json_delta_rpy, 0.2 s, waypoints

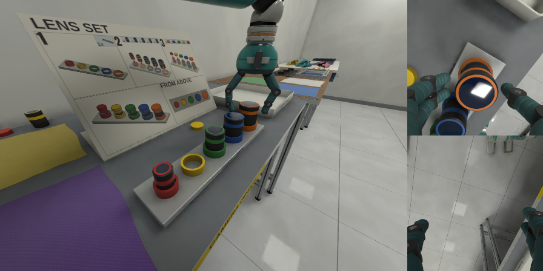R 412 -295 255, 1 0 -100, 0 100 0, 126, tips 0 -75 146, 12 74 147, -12 74 147. L 575 39 75, 0 0 -100, 11 -99 0, 70, tips 0 45 145, 12 -42 146, -12 -42 147. Base. Head 20 32. Camera 189 31 211, 80 29 -53, 34 -94 0

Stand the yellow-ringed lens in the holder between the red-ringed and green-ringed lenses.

{"right": {"position": {"x": 0.0, "y": 0.0, "z": 0.1}}, "left": {"position": {"x": 0.0, "y": 0.0, "z": 5.0}, "grip": 0.52, "thumb": {"thumb_x": 0.0, "thumb_y": -3.5, "thumb_z": 0.0}, "index": {"index_x": 0.0, "index_y": 2.6, "index_z": 0.0}, "middle": {"middle_x": 0.0, "middle_y": 3.1, "middle_z": 0.0}}, "head": {"pan": -0.1, "tilt": 0.0}}
